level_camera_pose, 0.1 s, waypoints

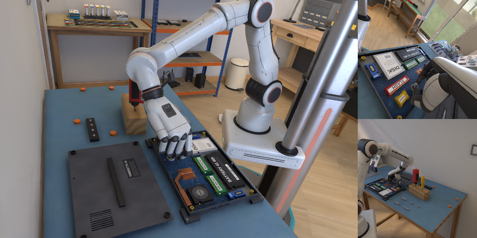R 42 520 621, 0 100 0, 73 0 -68, 2, tips 24 50 155, 26 83 157, 9 64 89, -14 61 80, -31 59 72. Base. Camera 1345, 7 52 85, 99 -13 0
R510630405500600500573500432002t500500500i500500500m500500500r500500500l500500500 B500500500

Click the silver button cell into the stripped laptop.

R510632405500600500573500432000t500503499i500497499m500499505r500498504l501499504
